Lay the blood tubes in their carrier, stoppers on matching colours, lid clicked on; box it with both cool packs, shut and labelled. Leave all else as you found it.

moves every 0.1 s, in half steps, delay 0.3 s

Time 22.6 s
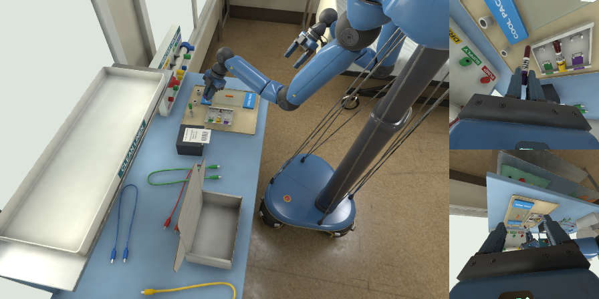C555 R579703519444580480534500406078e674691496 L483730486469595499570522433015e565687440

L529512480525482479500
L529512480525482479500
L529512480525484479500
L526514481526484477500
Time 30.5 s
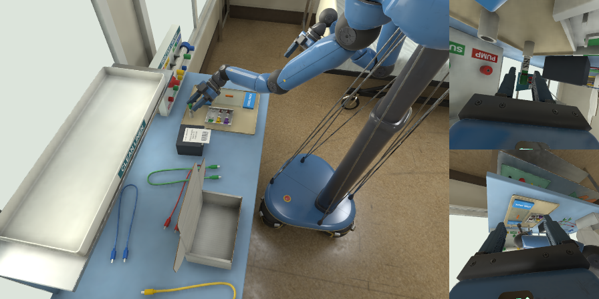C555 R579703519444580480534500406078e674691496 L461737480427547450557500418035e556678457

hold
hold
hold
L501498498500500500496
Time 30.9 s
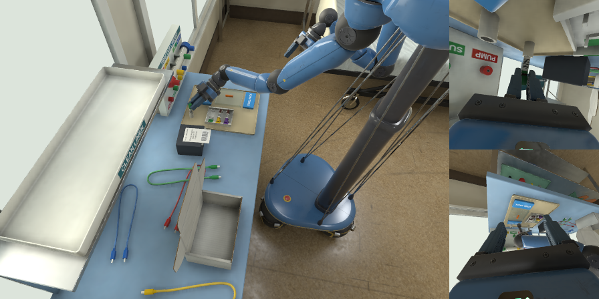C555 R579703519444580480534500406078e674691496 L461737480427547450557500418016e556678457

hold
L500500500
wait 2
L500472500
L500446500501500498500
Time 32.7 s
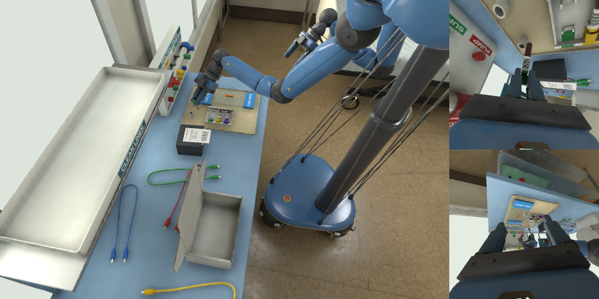C555 R579703519444580480534500406078e674691496 L468728477451579464572513432015e559684447

L520512496530484479500
L518512495531486481500
L520514496531486481500
L520512496531486481500
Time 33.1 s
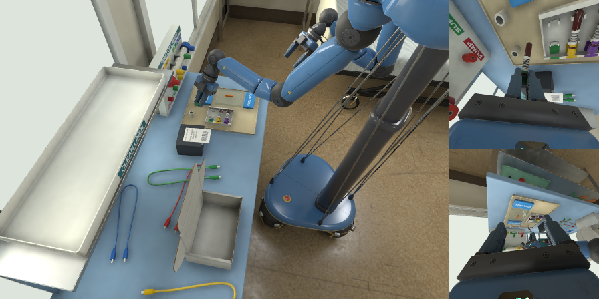C555 R579703519444580480534500406078e674691496 L472730476467592479581517444015e557684443

L520512496529486480500
L520514496529486480500
L519516498531486481500
L519516498531486481500
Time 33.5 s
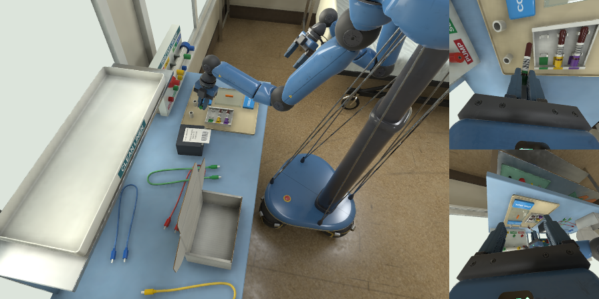C555 R579703519444580480534500406078e674691496 L477733475482598499589516457015e557685438

L519516498532486479500
L517516497532486479500
L517516497531486481500
L517518497528488482500
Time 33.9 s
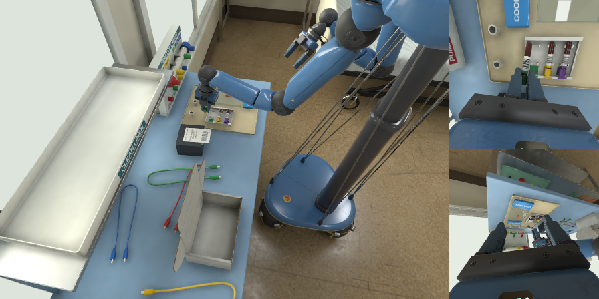C555 R579703519444580480534500406078e674691496 L481737475498597524596509472015e558686433

L514522498522490486500
L507526499513494491500
L504526500506498496500
L500520500
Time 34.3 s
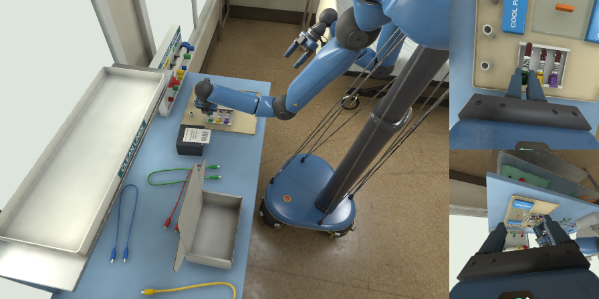C555 R579703519444580480534500406078e674691496 L485741474506590542598502481015e558687429

L500510500
hold
hold
hold
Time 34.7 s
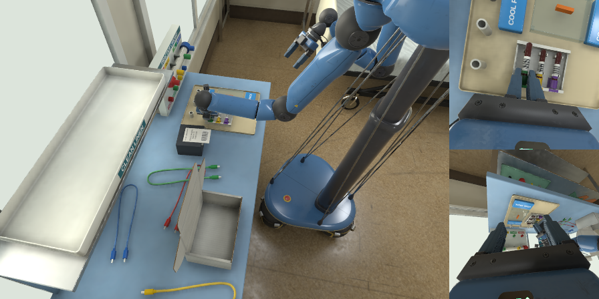C555 R579703519444580480534500406078e674691496 L485746474508588546599500483015e558687429

L501510498
L501518498500498500500
L501518498
L501516498500500500510
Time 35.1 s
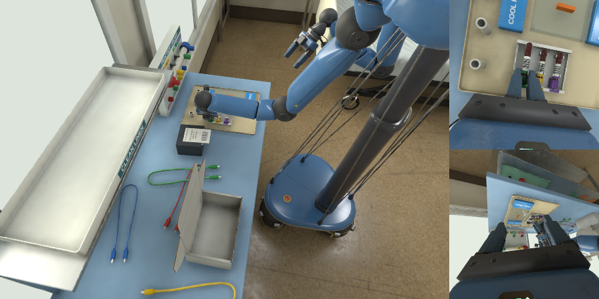C555 R579703519444580480534500406078e674691496 L485746474508588546599500483015e558687429

L500508500500500500508
L500502500
L500500500
hold
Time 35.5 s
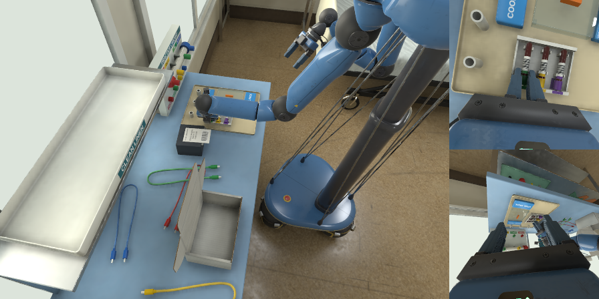C555 R579703519444580480534500406078e674691496 L485750474508588546599500484015e558687429

hold
L500482500
L500464500500502500500
L504458506499508502500
L509462513497516505503
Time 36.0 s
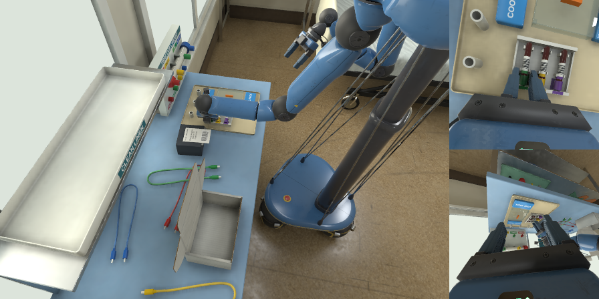C555 R579703519444580480534500406078e674691496 L485748474508588546599500484023e558687429

L517476521494524508500
L521490527494532508500
L520498529493536510500
L520498529493536510500
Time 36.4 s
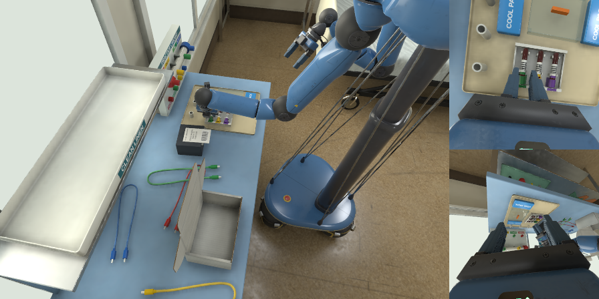C555 R579703519444580480534500406078e674691496 L487741477509590543596503473023e559687430

L521496527491536509500
L521496527493536510503
L521496530493534510500
L520496529493534510500
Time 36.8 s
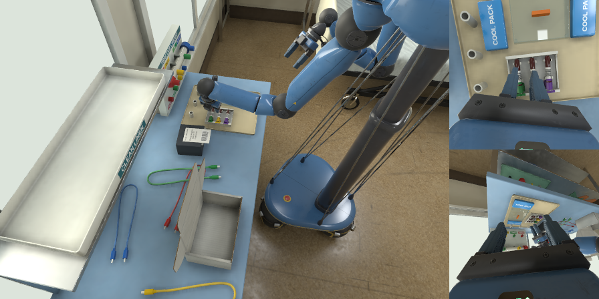C555 R579703519444580480534500406078e674691496 L491740482513592536587507451026e559686434

L520496529493536510500
L521498527493536510503
L521496527493536510500
L518496528493534510500
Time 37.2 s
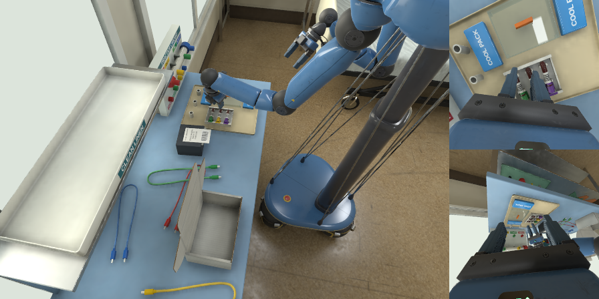C555 R579703519444580480534500406078e674691496 L496740489514596526567510426029e559686438

L518496528493534510500
L518496528491536509503
L518496528491536509500
L518496528493534510500
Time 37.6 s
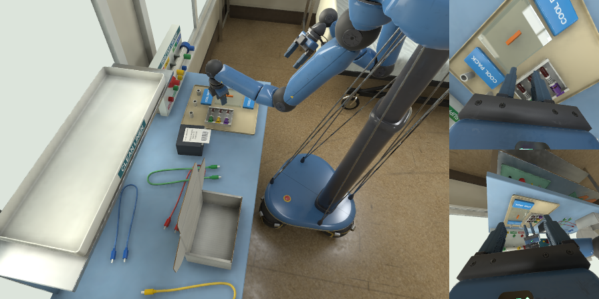C555 R579703519444580480534500406078e674691496 L500739495512598518547510412032e560685442

L518496528493534510500
L518496528493536510503
L518496528493536510500
L517496530493534510500
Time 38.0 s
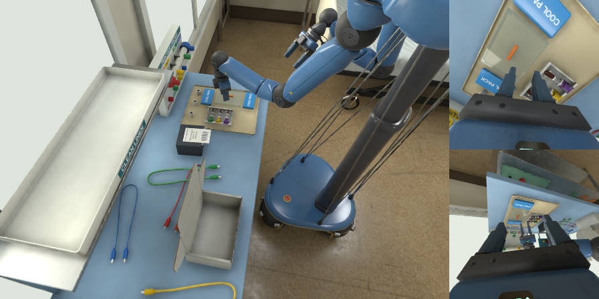C555 R579703519444580480534500406078e674691496 L504738502508599508518506402035e561685446

L516502527494532508500
L514510522495528506500
L508518512496516505500
L503522503
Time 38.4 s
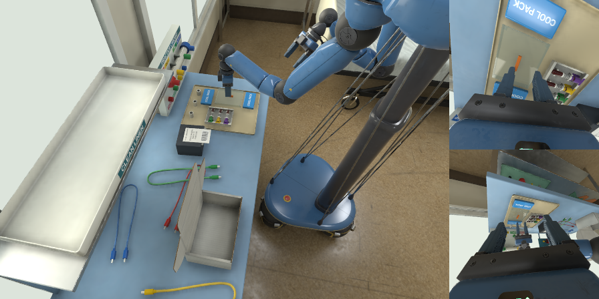C555 R579703519444580480534500406078e674691496 L507738507502600502494502400038e562684450

L500516500
hold
hold
L500500500
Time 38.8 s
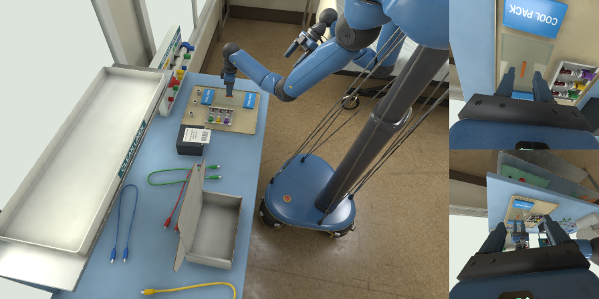C555 R579703519444580480534500406078e674691496 L509742510500600499484499401038e563684451

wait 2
L497512501
L497524503
L497528503
L499526502
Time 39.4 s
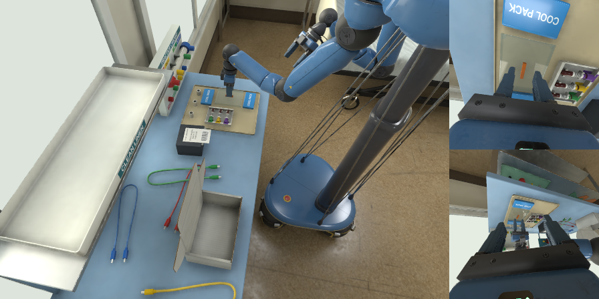C555 R579703519444580480534500406078e674691496 L509743510500600499484499401038e563684451

L500516500
L500504500
hold
L500498500502502501462
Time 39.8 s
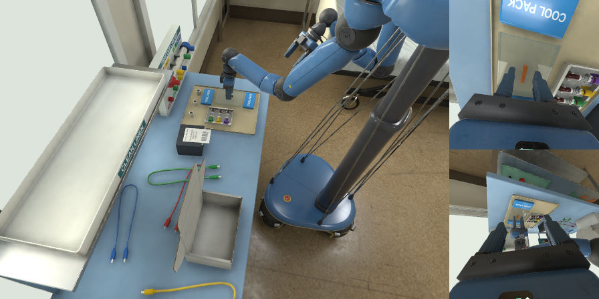C555 R579703519444580480534500406078e674691496 L508749510500600499484499401038e562683452

hold
L500500500500500500500
hold
hold
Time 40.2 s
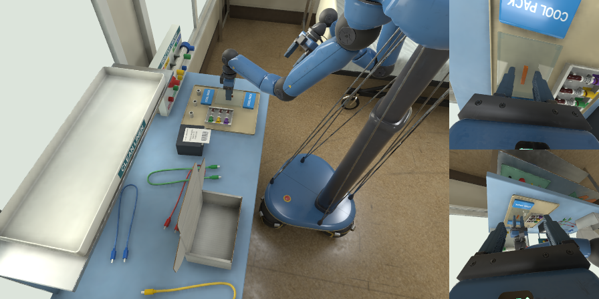C555 R579703519444580480534500406078e674691496 L508748510500600500483500401038e563683452

hold
hold
hold
L500482500
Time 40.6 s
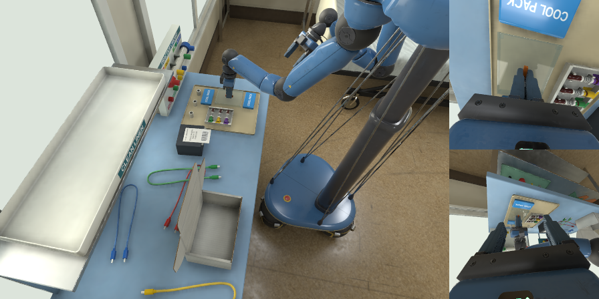C555 R579703519444580480534500406078e674691496 L508749510500600500483500401007e562683452

L499466497
L494458484
L487460465
L478474439
L469492415
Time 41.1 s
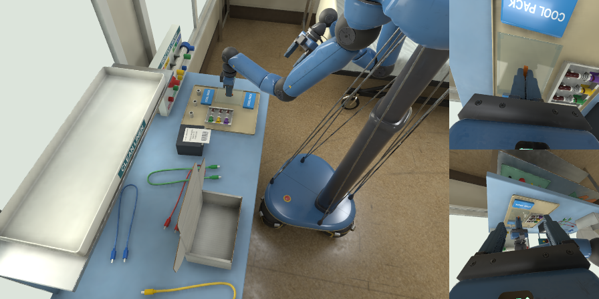C555 R579703519444580480534500406078e674691496 L508744510500600500483500401007e563684451

L463500404
L464500406
L470504418
L474508433
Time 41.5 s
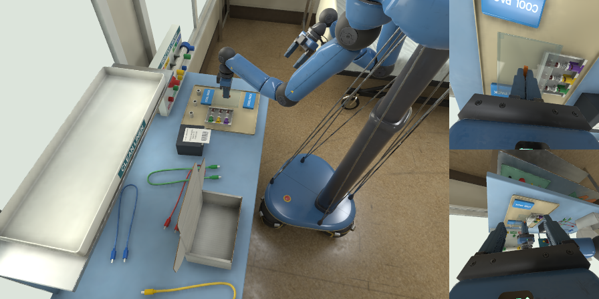C555 R579703519444580480534500406078e674691496 L502739495500600500483500401007e564687443

L485514462
L494514489
L500510500500498500500
hold
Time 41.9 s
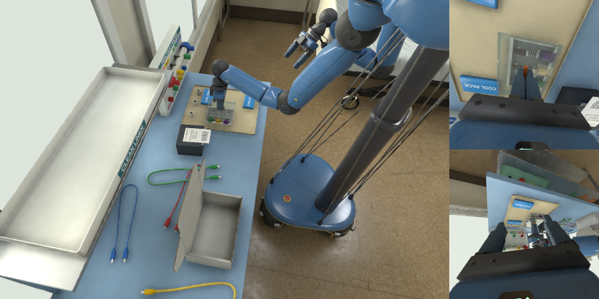C555 R579703519444580480534500406078e674691496 L496741478500600500483500401007e564688437

hold
hold
L500508500
L500516500
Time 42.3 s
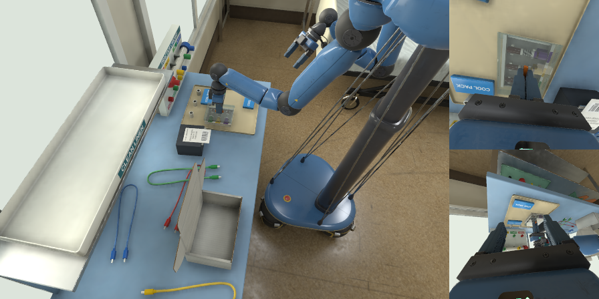C555 R579703519444580480534500406078e674691496 L496743478500600500484500401007e564688437

L500518500
L500516500
L500518500
L502522501
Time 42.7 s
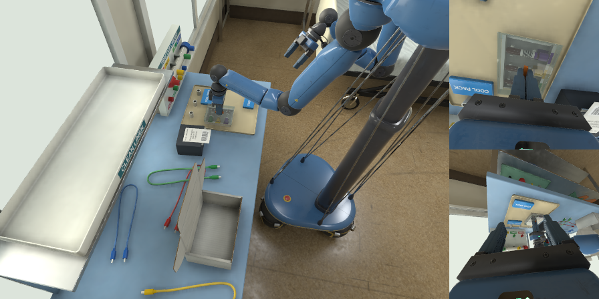C555 R579703519444580480534500406078e674691496 L496745478500600500484500401007e564688437

L502530501
L500538500
hold
L501540498
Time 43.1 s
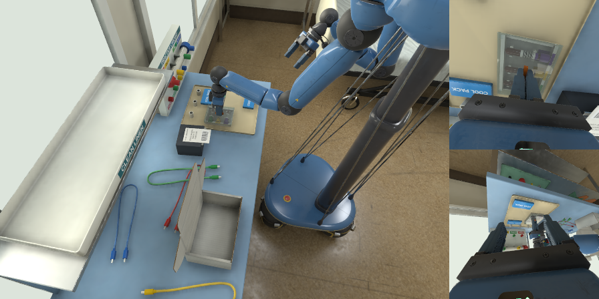C555 R580702519444580480534500406078e674691496 L496746478500600500484500401007e564687437

hold
hold
L501524498
L501510498
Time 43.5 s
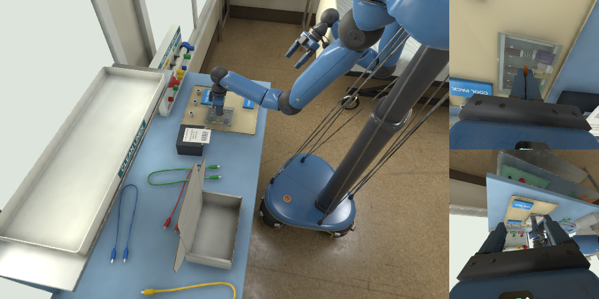C555 R580702518444580480534500406078e675691496 L495746478499600500484500401007e564688437

L502490501
L502470501
L500462500
L503470499
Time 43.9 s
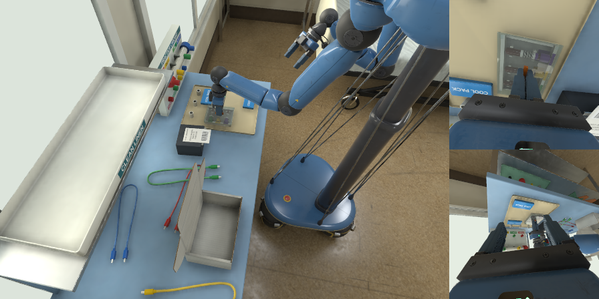C555 R579703519444580480534500406078e674692496 L495745478500600500484500401007e565688437

L503484499
hold
hold
hold
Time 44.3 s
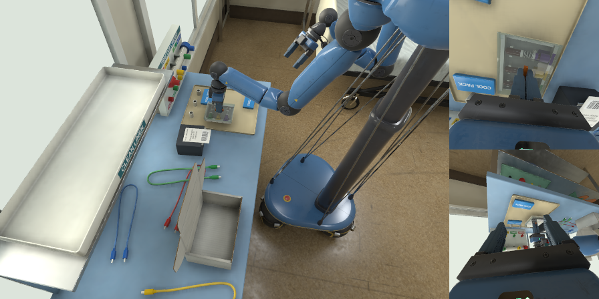C555 R579702519444580480534500406078e674691496 L496740478500600500484500401007e564688437

L500498500
hold
hold
hold
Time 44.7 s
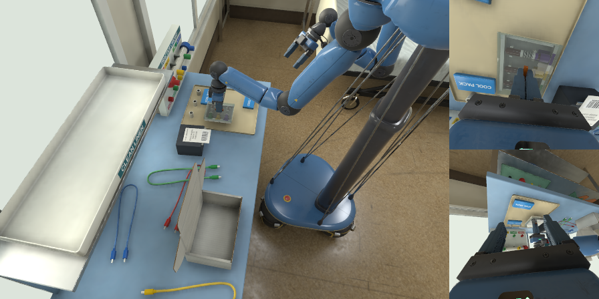C555 R579703519444580480534500406078e674691496 L495740478500600500484500401007e564688437

hold
R498502499500498500497 L499496497
R487510499503492499500 L499482482500500504500
R475522497503482497500 L501462465503500508500
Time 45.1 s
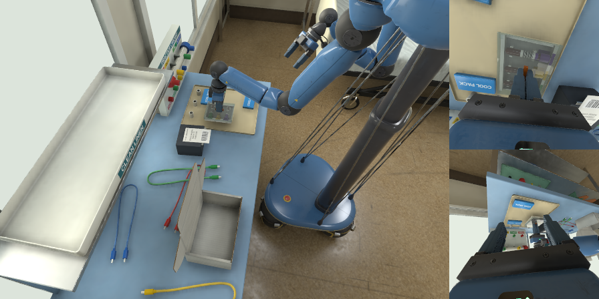C555 R579703519444580479534500406078e674691496 L496740478500600500484500401007e564688437

R460532495505474494500 L502444448504500511500
R452538495508468493495 L500432434505502513500
R450542494508466493500 L500430428505502513500
R450542494508466493500 L501436426503500512500
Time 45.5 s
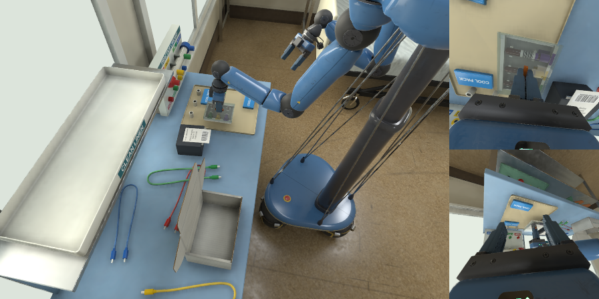C555 R572708518450583474548502413071e668692500 L496730469493600503484502401007e568690433

R449542496509464495500 L507452419502500510500
R449542496509464495496 L511468410499500506500
R451540497508466493500 L514484403
R451540497508466493500 L516496399496500500500
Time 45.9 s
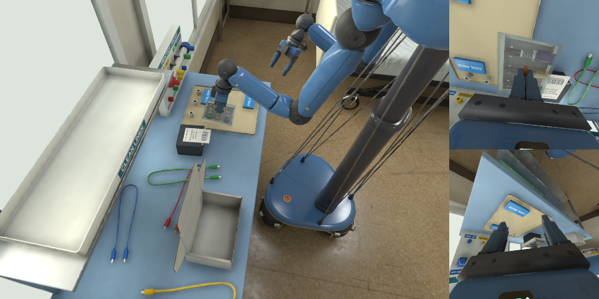C555 R562717517461586468568503427071e654693507 L496719454485599506483503402007e575692427

R451542497508466493500 L517500397
R451542497510466493497 L517500397496500500500
R448540498509466495500 L517500396494500499500
R450540499507466494500 L517500397494500499500
